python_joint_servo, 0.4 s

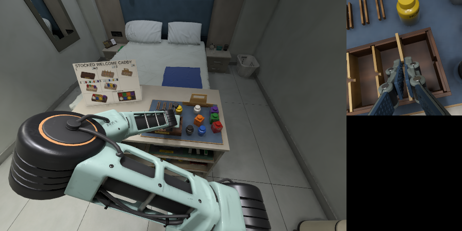R joints -91 57 -63 133 -56 -25 -68, 466 209 854, 57 1 -82, 2 -100 -1, 4. Torso joints 347. Base. Camera -3 144 1479, 64 8 -76, 12 -99 0
arm.servo_j([-1.588, 0.990, -1.100, 2.323, -0.977, -0.438, -1.186])
arm.gripper.move(0.004)
torso.move(0.347)
base.move(0.000, 0.000, 0.000)

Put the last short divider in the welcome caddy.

arm.servo_j([-1.584, 1.026, -1.089, 2.320, -0.939, -0.459, -1.197])
arm.gripper.move(0.000)
